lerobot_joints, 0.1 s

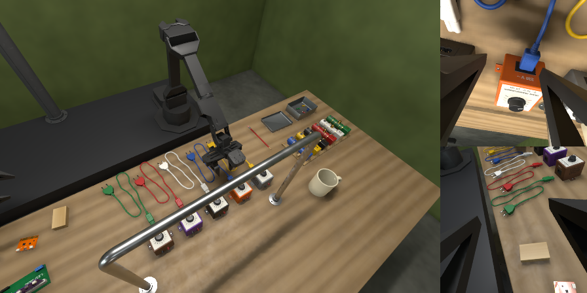R joints 50 -16 139 101 25 61, 246 -118 216, 20 88 -43, 98 -18 8, 66. L joints -1 5 124 1 32 -3, 447 473 74, 33 -1 -94, 2 100 0, 52. Camera 763 170 782, -47 40 -79, 56 82 8
{"right_j1.pos": 49.9, "right_j2.pos": -16.3, "right_j3.pos": 139.0, "right_j4.pos": 100.6, "right_j5.pos": 25.0, "right_j6.pos": 60.5, "right_grip.pos": 100, "left_j1.pos": -0.8, "left_j2.pos": 4.9, "left_j3.pos": 123.8, "left_j4.pos": 1.2, "left_j5.pos": 31.9, "left_j6.pos": -2.6, "left_grip.pos": 78}

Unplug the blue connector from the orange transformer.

{"right_j1.pos": 49.9, "right_j2.pos": -16.3, "right_j3.pos": 139.0, "right_j4.pos": 100.6, "right_j5.pos": 25.0, "right_j6.pos": 60.5, "right_grip.pos": 100, "left_j1.pos": -4.4, "left_j2.pos": 4.8, "left_j3.pos": 123.8, "left_j4.pos": 3.6, "left_j5.pos": 32.0, "left_j6.pos": -7.3, "left_grip.pos": 78}
